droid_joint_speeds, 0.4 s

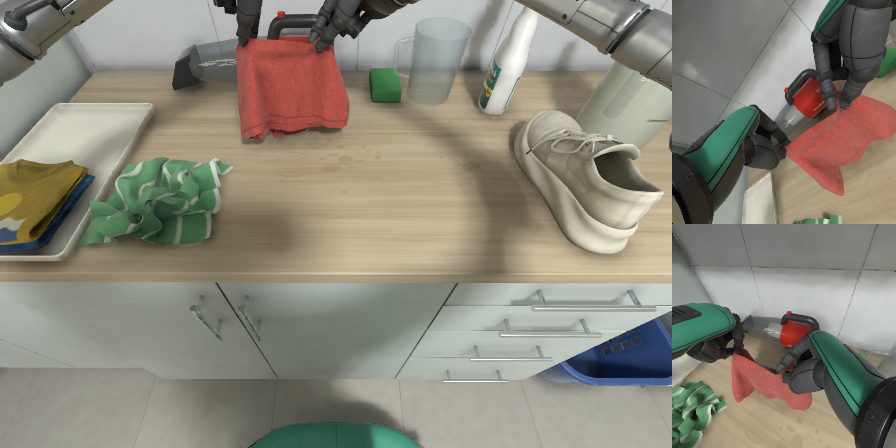R joints 93 25 -77 69 91 -46 46, 663 32 1066, -9 66 -75, 99 15 1, 0, tips 5 45 121, 18 51 125, 7 45 63, -10 43 56, -22 42 51. L joints 89 30 -66 86 39 -84 43, 660 134 1069, 18 20 -96, -98 3 -18, 0, tips 5 -45 121, 17 -51 124, 7 -45 63, -10 -43 56, -22 -41 51. Torso joints 249. Base. Head 0 46. Camera 131 0 1293, 60 0 -80, 0 -100 0

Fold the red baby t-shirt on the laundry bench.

[-0.08, 0.13, -0.03, 0.21, -0.12, 0.14, 0.07, 1.00, 0.000, 0.000, 0.000, 0.000, 0.000, 0.000, 0.000, 0.000, 0.000, 0.000, 0.000, 0.000, 0.000, 0.000, 0.000, -0.09, 0.05, -0.03, 0.15, -0.11, 0.02, 0.12, 1.00, 0.000, 0.000, 0.000, 0.000, 0.000, 0.000, 0.000, 0.000, 0.000, 0.000, 0.000, 0.000, 0.000, 0.000, 0.000, 0.000, 0.000, 0.000, 0.000, 0.00, 0.00]
